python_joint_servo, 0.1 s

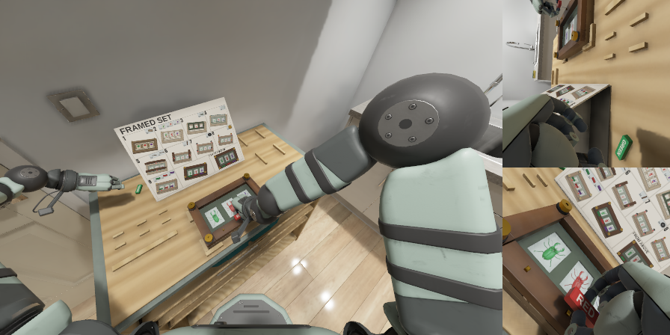R joints 139 -6 41 126 19 21 -6, 399 37 921, 0 0 -100, 82 58 0, 5, tips 15 26 90, 15 51 91, 5 38 53, -8 36 47. L joints 137 50 -28 71 -53 -46 -105, 489 493 950, 46 7 -89, -15 99 0, 13, tips 14 -21 90, 14 -57 91, 5 -36 62, -8 -34 55. Torso joints 717. Base. Head 0 47. Camera 133 3 1450, 68 0 -73, 0 -100 0
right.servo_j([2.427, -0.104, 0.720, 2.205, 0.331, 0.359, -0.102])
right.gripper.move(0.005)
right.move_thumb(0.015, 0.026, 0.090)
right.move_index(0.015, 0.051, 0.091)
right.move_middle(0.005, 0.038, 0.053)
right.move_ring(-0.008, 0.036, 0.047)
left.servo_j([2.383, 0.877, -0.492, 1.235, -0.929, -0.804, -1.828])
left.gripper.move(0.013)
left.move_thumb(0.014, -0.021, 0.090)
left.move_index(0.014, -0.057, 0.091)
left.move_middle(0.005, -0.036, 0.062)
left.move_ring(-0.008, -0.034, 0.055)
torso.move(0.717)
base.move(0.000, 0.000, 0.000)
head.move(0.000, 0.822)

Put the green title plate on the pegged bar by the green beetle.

right.servo_j([2.427, -0.103, 0.719, 2.206, 0.330, 0.359, -0.103])
right.gripper.move(0.000)
right.move_thumb(0.016, 0.032, 0.087)
right.move_index(0.016, 0.045, 0.088)
right.move_ring(-0.008, 0.035, 0.048)
left.servo_j([2.128, 0.908, -0.208, 1.049, -0.852, -0.823, -1.815])
left.gripper.move(0.016)
left.move_thumb(0.014, -0.019, 0.091)
left.move_index(0.014, -0.059, 0.092)
left.move_middle(0.005, -0.037, 0.062)
